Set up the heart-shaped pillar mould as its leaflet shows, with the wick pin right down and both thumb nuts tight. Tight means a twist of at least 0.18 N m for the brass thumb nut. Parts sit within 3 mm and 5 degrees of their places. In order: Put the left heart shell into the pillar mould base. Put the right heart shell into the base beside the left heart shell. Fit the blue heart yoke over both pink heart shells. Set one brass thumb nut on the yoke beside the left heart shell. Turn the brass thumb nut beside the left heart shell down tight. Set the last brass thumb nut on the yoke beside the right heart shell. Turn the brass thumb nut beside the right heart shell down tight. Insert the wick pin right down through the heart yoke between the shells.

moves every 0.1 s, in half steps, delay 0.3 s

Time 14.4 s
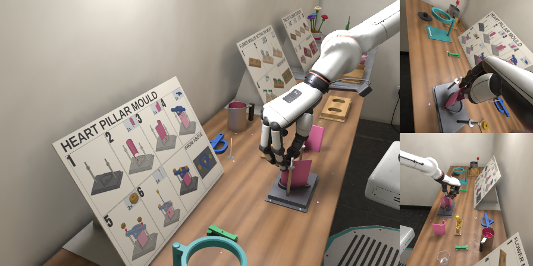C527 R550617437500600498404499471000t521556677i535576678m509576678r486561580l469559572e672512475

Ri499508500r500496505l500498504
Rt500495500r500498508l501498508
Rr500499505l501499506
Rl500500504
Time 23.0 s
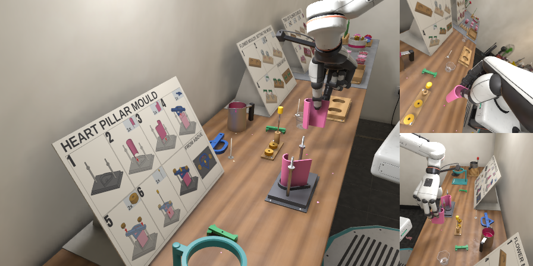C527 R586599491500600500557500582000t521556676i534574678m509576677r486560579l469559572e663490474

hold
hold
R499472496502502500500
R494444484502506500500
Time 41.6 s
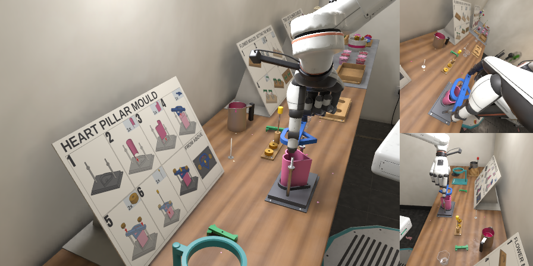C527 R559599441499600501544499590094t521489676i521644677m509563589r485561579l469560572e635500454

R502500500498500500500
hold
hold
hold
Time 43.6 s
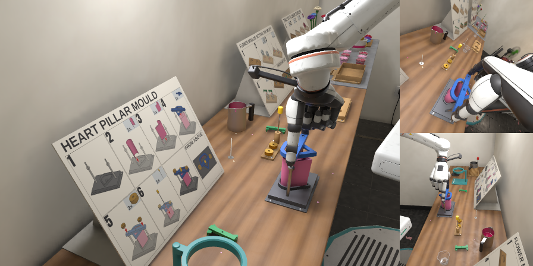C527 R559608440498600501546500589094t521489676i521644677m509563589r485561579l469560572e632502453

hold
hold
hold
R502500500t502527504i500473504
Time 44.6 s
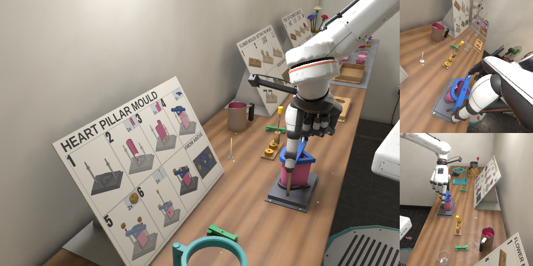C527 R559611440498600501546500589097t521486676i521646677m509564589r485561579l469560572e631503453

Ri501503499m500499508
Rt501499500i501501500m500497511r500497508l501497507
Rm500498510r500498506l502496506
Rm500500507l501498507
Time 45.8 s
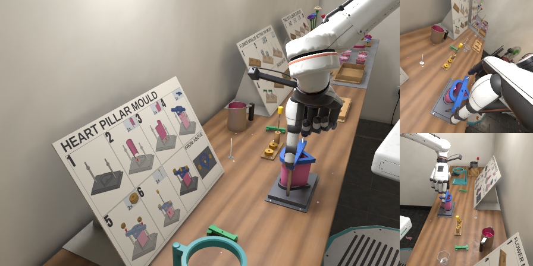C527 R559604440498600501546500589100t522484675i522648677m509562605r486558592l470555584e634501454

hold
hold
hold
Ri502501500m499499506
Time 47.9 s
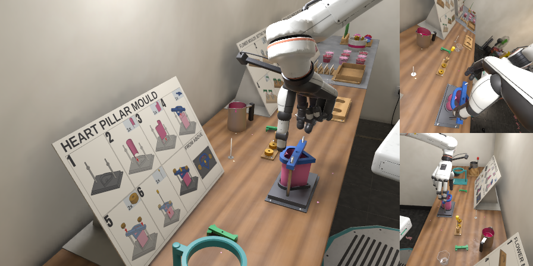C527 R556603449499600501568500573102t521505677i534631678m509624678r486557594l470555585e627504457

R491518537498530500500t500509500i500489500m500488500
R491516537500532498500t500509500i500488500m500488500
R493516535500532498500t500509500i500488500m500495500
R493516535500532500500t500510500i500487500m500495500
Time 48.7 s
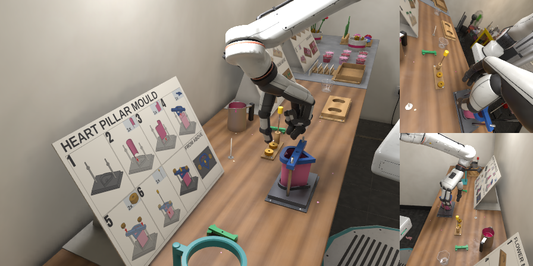C527 R553612464502600500595498532048t521530677i534599678m509598678r486557594l470555585e615510466

R492516535500530500500t500505500l501500500
R492514533500528500500t500506499i500497499m500498499r500500499l500500499
R495514530500526500500t500502500i500500499m500501500r500499500l500500501
R496510526500522500500i500501500l500500501
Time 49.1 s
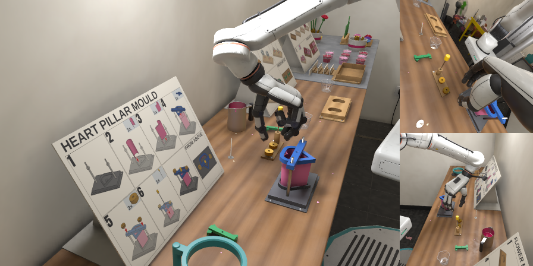C527 R551615472503600500600497509040t521535677i533596678m509595678r486557593l470555584e611514471

R497508520500518500500m500502501r500500501
R498506516502514500500t500499500
R499504512500510500500
R500502508
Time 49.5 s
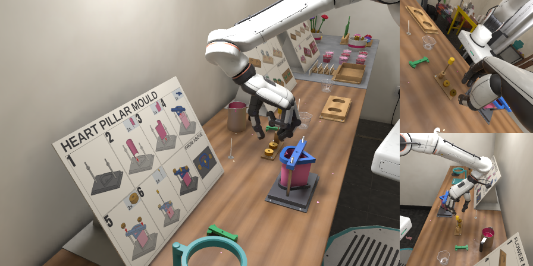C527 R549619478505600500599495490038t521537677i534596678m509596678r486556594l470555585e608517476

R501500504500502502500
hold
R503498503502502500500
hold
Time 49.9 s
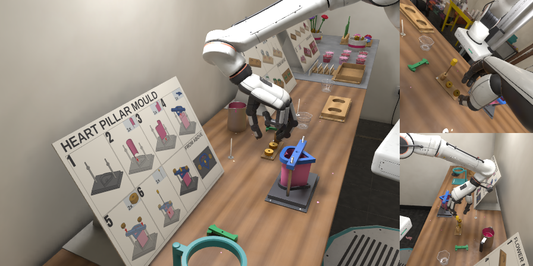C527 R549620481505600499599495484039t521537676i534596678m509597678r486557594l470556585e607518477

hold
hold
hold
hold
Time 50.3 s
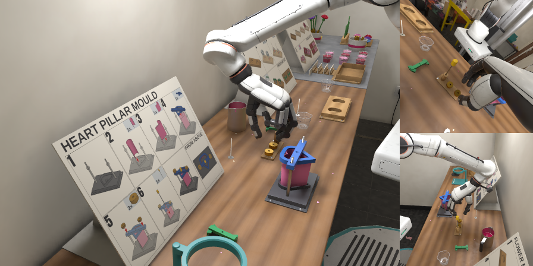C527 R549620481504600500598496483039t521537676i534596678m509597678r486557594l470556585e607517478

R502498499
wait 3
R506520499
R507540498
R507552498
R504546499
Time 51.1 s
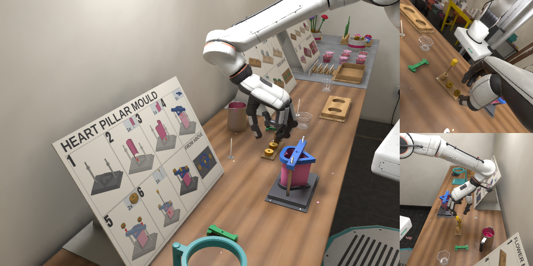C527 R549621481504600500598496483039t521537676i534596678m509596678r486557594l470556585e607518477

R504534501
R502520500
R502508500
R502504500
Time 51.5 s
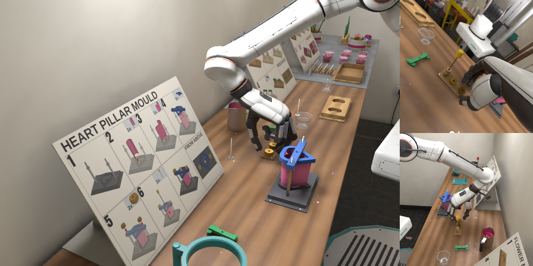C527 R549632480505600500598495483039t521537676i534596678m509596678r486557594l470556585e604521477

hold
hold
hold
Rt500505500i500496500m500495500
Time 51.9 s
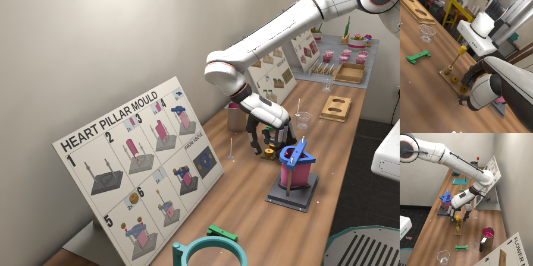C527 R549633480504600500598496483039t521537676i534596678m509596678r486557594l470556585e603522477

hold
Ri500496500m500494500
Rt500504500i500496500m500495500
Ri500496500m500495500
Rt500504500i500495500m500494500
Rt500504500i500495500m500494500
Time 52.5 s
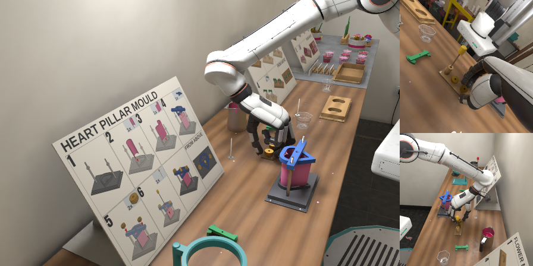C527 R549633480504600500598496483029t521542676i534592678m509590678r486557594l470556585e603522477

Rt500504500i500495500m500494500
Rt499500500i500499500m500499499
Rt500505498i499498499m500497498r500500499l500500499
Rt501510497i499496498m500495497r500500496l501500496
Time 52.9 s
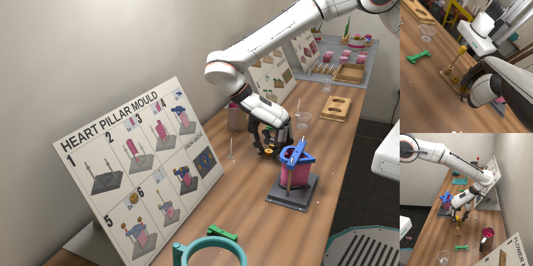C527 R549633480504600500598496483019t522545677i534586678m509584679r486557594l470556585e603522477

Rt501513496i499494498m500493497
Rr500500496l501501496
Rr500500496l501501496
Rt501511497r500500496
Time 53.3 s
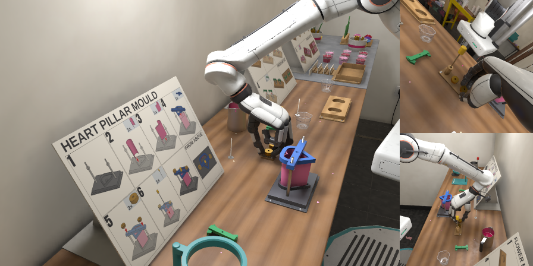C527 R549633480504600500598496483017t522546676i534586678m509584678r486557591l470556582e603522477

Rr500501496l500501497
Rr500501496l500501497
R502486500
R502464500r500501496l500501497
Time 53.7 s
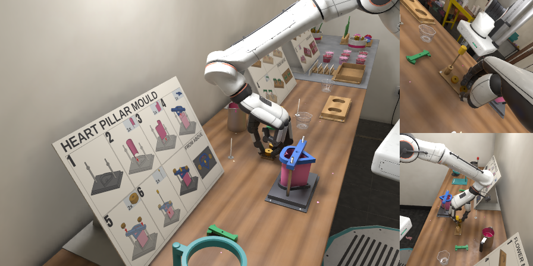C527 R549633480504600500598496483017t522547676i534586678m509584678r486557586l470557578e603522477

R503444495498488501500
R504436483498470501500
R505434472500454500500r499502499l500501498
R503438470500446500500
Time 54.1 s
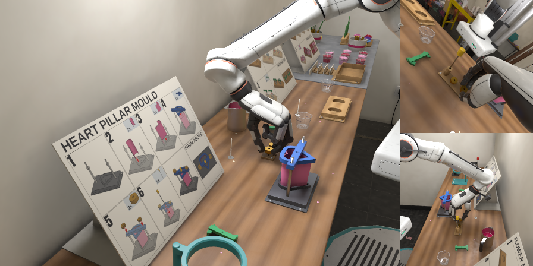C527 R549629480504600500599496484017t522547676i534586678m509584678r486558582l469558574e606519477

R504442468500444500500
R506446466502442500500r500502499
R507452465502444500500
R505456464500442500500
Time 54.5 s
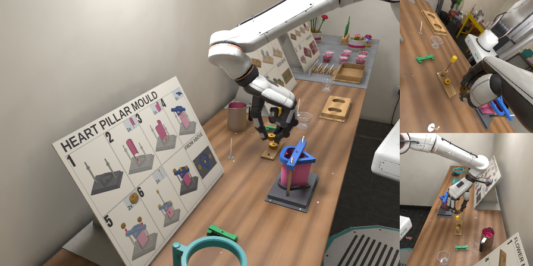C527 R550615475503600499598498519017t522547676i534586678m509584678r486559580l469559572e613512469

R505466464500442500500
R505474462502444500500
R506478460501444502500
R506486460500446502500
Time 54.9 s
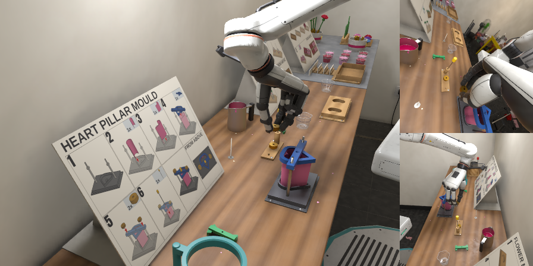C527 R550605467502600500581499559017t522547676i534586678m509584678r486561579l469559572e621506463

R508490459500444500500
R506496458502444500500
R506496458501444502500
R506498458500444502500
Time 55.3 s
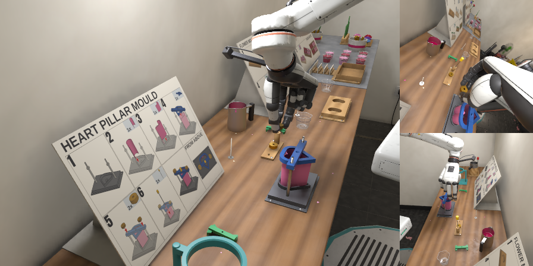C527 R551601458501600501548499587017t522547676i534586678m509584678r486561579l469559572e630501459

R506498456500444502500
R506498458500444502500
R506496458500444502500
R506496458500444502500
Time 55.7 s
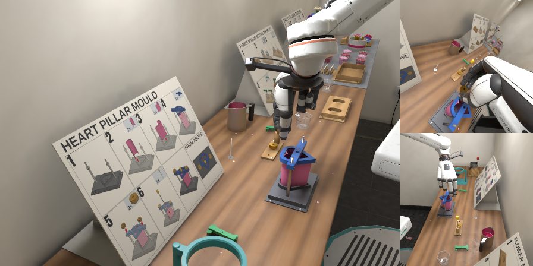C527 R551601449500600502507498600017t522547676i534586678m509584678r486561579l469559572e640497457

R506498458500444502500
R504498458500444500500
R504496460502444500500
R505496462500448502500
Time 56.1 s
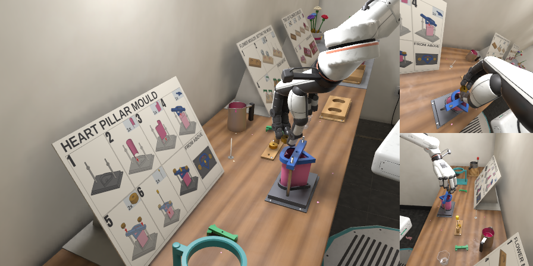C527 R552601439498600502464497593017t522547676i534586678m509584678r486561579l469559572e649494459

R506498468500456502500
R503498478500468502500
R501498488498480501500
R501498496
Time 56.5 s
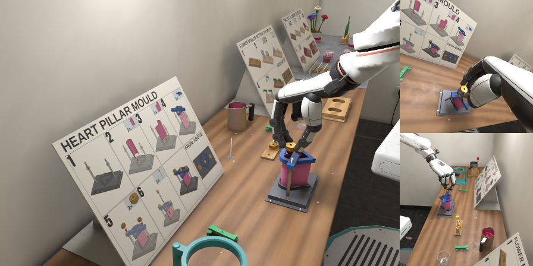C527 R552601430497600503430496571017t522547676i534586678m509584678r486561579l469559572e656492463

R502498500498498500500
hold
hold
hold
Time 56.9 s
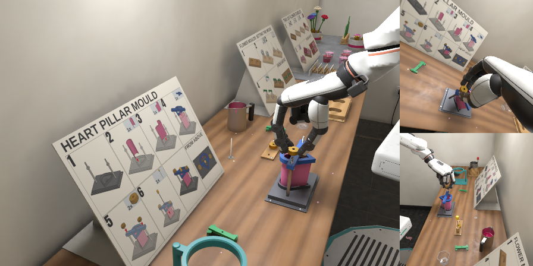C527 R552601427496600503421495561017t522547676i534586678m509584678r486561579l469559572e657491464

hold
hold
R499498504
hold
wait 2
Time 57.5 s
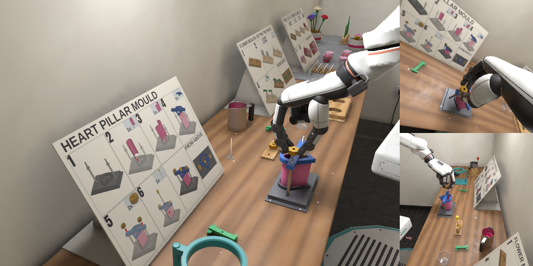C527 R552601427497600502421496561017t522547676i534586678m509584678r486561579l469559572e658491464

R501508502499500504500
R503516505
R503518505
R501516502500500502500
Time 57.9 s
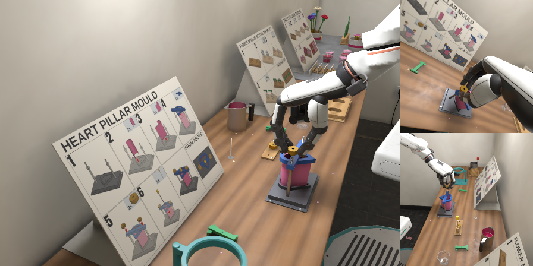C527 R552602427496600502421495561017t522547676i534586678m509584678r486561579l469559572e658491464

R501514502
R501514502
R500504502
R500500502
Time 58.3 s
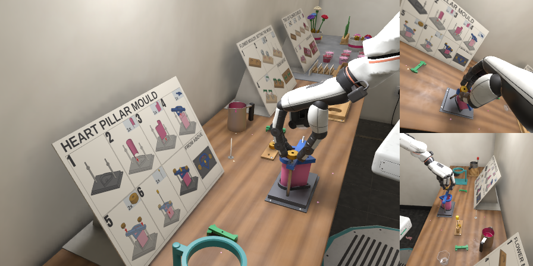C527 R552606428494600502421494561017t522546676i534585678m509583678r486561579l469559572e657491463

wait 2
Rt500506498i500498499m500498499
Rt500499500i500499500m500499500
Ri500501500m500501500
Rt500499500i500502500m500502500
Rt500499500i500503500m500503500
Rt500498500i500503500m500503500
Rt500496500i500504500m500504500
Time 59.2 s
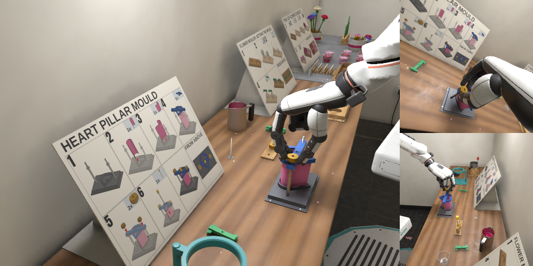C527 R552606428494600502421494561020t521543676i534585678m509583678r486561579l469559572e656492463

hold
Rt500499500m500505500r500498505l501498505
Rt500501500i500501500l500498504
R507500504499500498500i500501500r500496506l501497508
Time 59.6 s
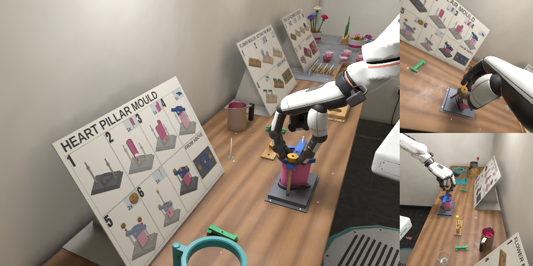C527 R552606428494600502421494561029t521540676i534590677m509588678r486561579l469559572e656492463

R519502507496500491500r500498507l501499504
R526502510497500489500r500499506
R526500512r500501505l500500502
R504500517i499497500r500500503
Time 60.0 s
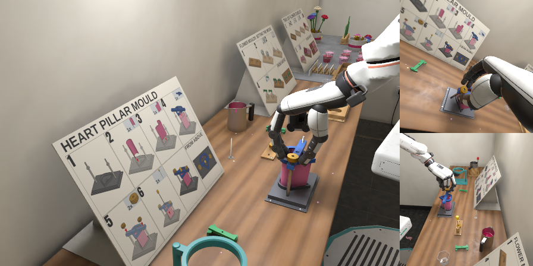C527 R553607428496600501421496561030t521540677i534591677m509592678r486557586l469556579e657491464

R464500522i499495499r500500502l500500502
R451500515i499496500l501500502
R473500500i500499500r500500501l501500502
R489496487t503505499i500501500
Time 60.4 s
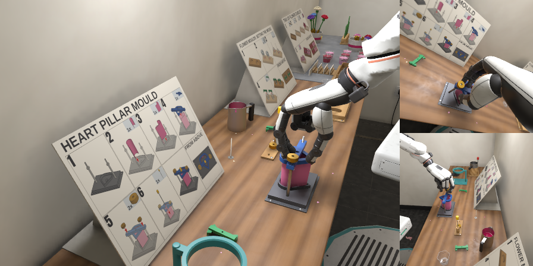C527 R555607431500600500421500561031t521540677i534593678m509592678r486557592l469556581e657491465

R488498481t506508499i500501500l500499501
R483498484t508509499
R480498491t509512499
R492498482t508515498
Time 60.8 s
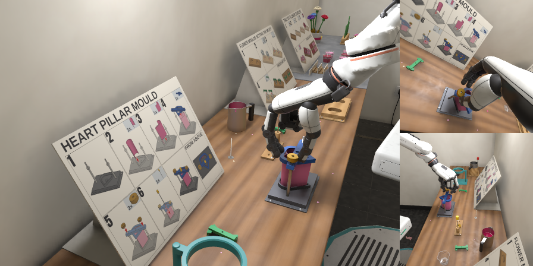C527 R550607430501600500421500561037t515534677i533592678m509592678r486557593l470556583e654492463

R520498460t505518497
R534498463t502513498
R524498494t498500500
R514500518t496494501
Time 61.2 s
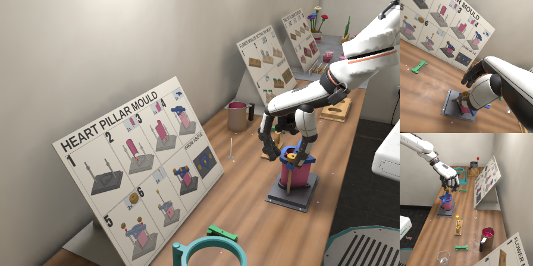C527 R548607426500600500421500561029t524542677i533592678m509592678r486557593l469555584e652493460

R519500523t496493501m499496499
R521498524t498495501m499495499
R521498526
R519498525m500495499
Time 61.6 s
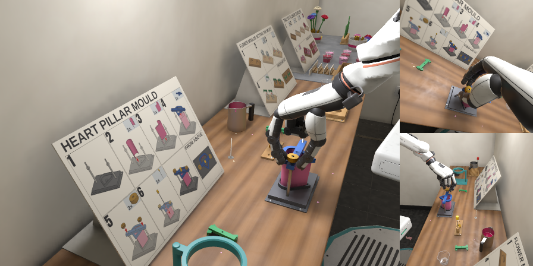C527 R552607424500600500421499561029t523544676i533592678m510596679r486557593l469555584e655492462

R522500520m500499500
R502500519i499495499m500501500
R464500522i499493498m500502500
R451500515i500496499
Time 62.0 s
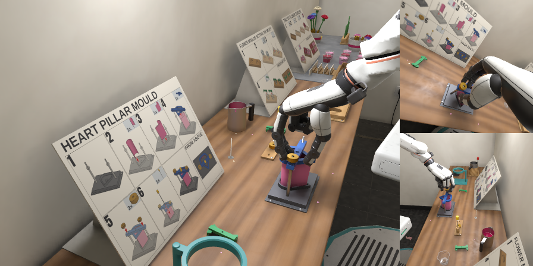C527 R556607429499600500421500561031t521541677i534596679m509590678r486557593l469555584e659491465

R474500498i500501500l501500501
R489498487t503505499
R488498481t506508499
R483498484t508509499
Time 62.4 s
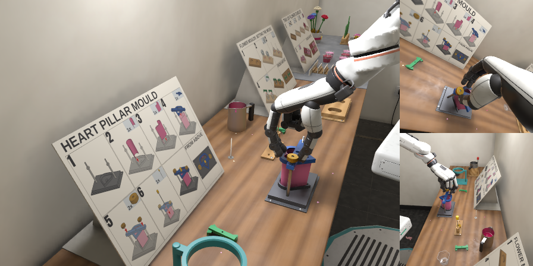C527 R550607432501600500421501561036t517534677i534590677m509592678r486557593l470555584e655492464

R480498491t509512498
R494498482t508515498
R522498462t504517497
R534498463t501512497
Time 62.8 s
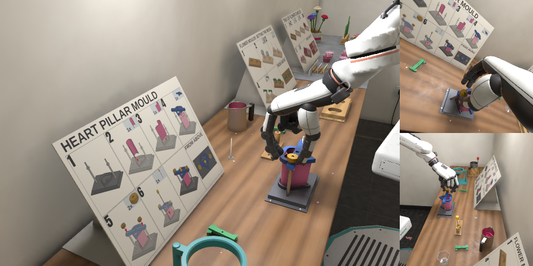C527 R548607428501600500421500561039t520532678i533592678m509592678r486557594l470555585e652493462

R522498493t497499500
R515498516t496494501
R519500523t497493502m500496499
R521498524t498496501m500495499
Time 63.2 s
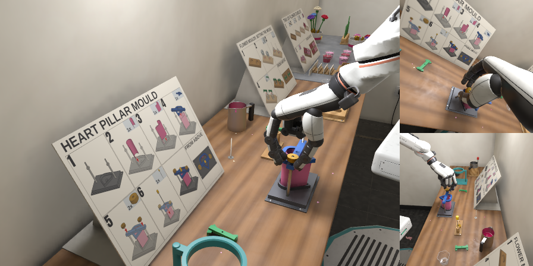C527 R551607422499600501421499561024t526549675i533592678m509596679r486557594l470555585e653493460

R521500526m500494498
R519498525i500499500
R522500522m500499500
R502500519i499495499m500501501
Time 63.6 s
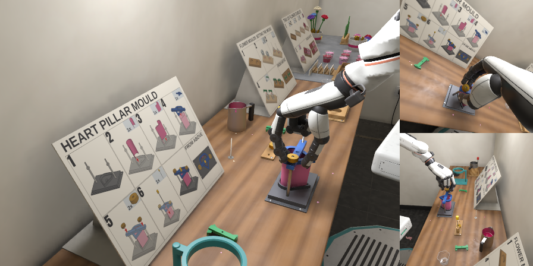C527 R554607426499600500421500561031t522541677i534594678m509593678r486557594l470555585e657491464

R464500522i499493499m500502501
R451500515
R473500500i501500500
R489496485i500502500
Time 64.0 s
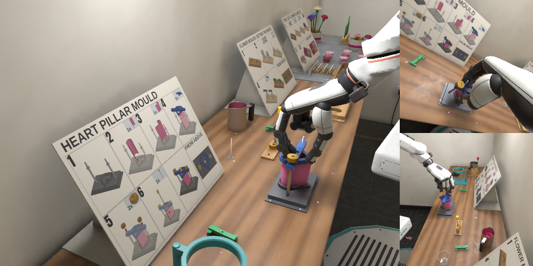C527 R555607431500600500421500561029t521541677i534592678m509591678r486557594l470555585e657491465

R488498481t506507499
R483498484t508509499
R480498491t510512499
R492498482t508515498
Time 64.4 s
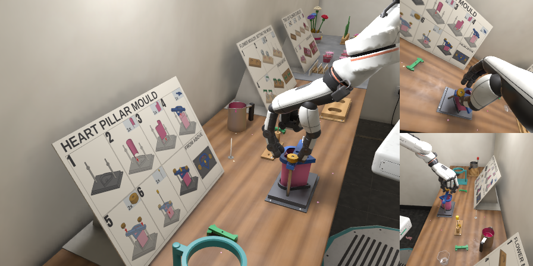C527 R550607430501600500421500561037t515534677i534592678m509592678r486557594l470555585e654492463

R520498462t505517497
R534498463t501512497
R525498492t498499500
R517500516t496494501
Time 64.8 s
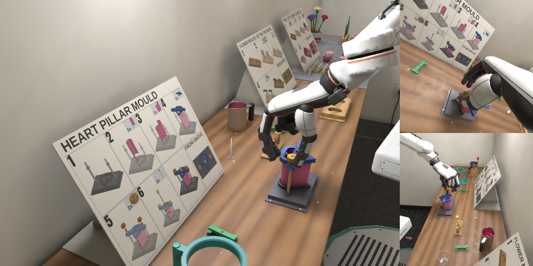C527 R548607426500600500421500561029t525542677i533592678m509592678r486557594l470555585e652493460

R519500525m499496498
R521498524t498496501m499495498
R521498526m499494498
R519498525i500499500
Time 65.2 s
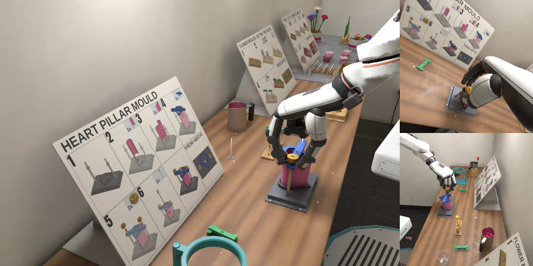C527 R552607424499600500421499561029t523544676i533592678m510596679r486557594l470555585e655492462

R522500522m500499500
R502500519i499495499m500501501
R464500522i499493499
R451500515m500501500
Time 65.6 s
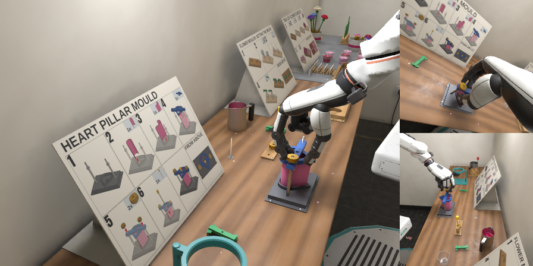C527 R556607429499600500421500561031t522541677i534596679m508590677r486557594l470555585e659491465

R473500500i501500500
R489498485i500502500
R488498481t505508499i500502500
R483498484t507509499
